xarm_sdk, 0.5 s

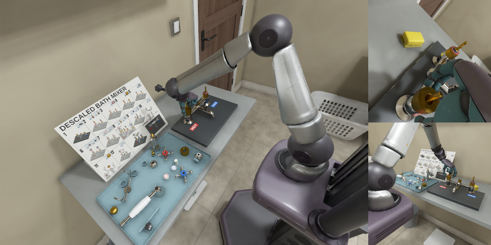R 580 -18 928, 1 0 -100, 27 -96 0, 50, tips 15 15 124, 24 79 126, 6 80 125, -10 39 61, -22 40 54. Base. Camera 121 470 1504, 50 -50 -71, -76 -64 -9
arm.set_servo_cartesian([580.3, -17.9, 928.4, 180.0, -0.3, 15.5])
arm.set_gripper_position(442)
arm.move_thumb(14.9, 14.7, 124.3)
arm.move_index(23.9, 79.3, 125.7)
arm.move_middle(5.9, 80.0, 125.2)
arm.move_ring(-9.7, 39.2, 60.9)
arm.move_little(-21.8, 40.1, 54.3)
base.move(0.0, 0.0, 0.0)

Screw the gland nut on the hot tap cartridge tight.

arm.set_servo_cartesian([579.9, -18.2, 927.3, 180.0, -0.1, 59.3])
arm.set_gripper_position(432)
arm.move_thumb(15.3, 14.3, 124.2)
arm.move_index(23.5, 78.9, 125.7)
arm.move_middle(6.6, 79.1, 125.1)
arm.move_ring(-9.7, 39.4, 64.9)
arm.move_little(-21.3, 38.8, 58.4)
base.move(0.0, -0.1, 0.0)
